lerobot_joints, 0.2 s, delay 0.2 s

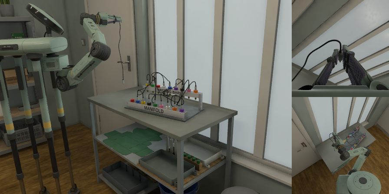R joints 31 120 -30 115 -119 94 7, 586 240 1388, 91 42 -4, 27 -51 82, 11. Torso joints 575. Base. Camera 706 -1586 1313, 3 96 -27, 100 -4 -4
{"j1.pos": 31.0, "j2.pos": 119.8, "j3.pos": -29.9, "j4.pos": 114.6, "j5.pos": -119.1, "j6.pos": 93.6, "j7.pos": 6.6, "grip.pos": 9, "t1.pos": 574.8, "forward.pos": 0.0, "left.pos": 0.0, "turn_left.pos": 0.0}

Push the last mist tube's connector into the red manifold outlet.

{"j1.pos": 31.0, "j2.pos": 119.8, "j3.pos": -29.9, "j4.pos": 114.6, "j5.pos": -119.1, "j6.pos": 93.6, "j7.pos": 6.7, "grip.pos": 0, "t1.pos": 574.8, "forward.pos": -0.1, "left.pos": 0.1, "turn_left.pos": 0.0}
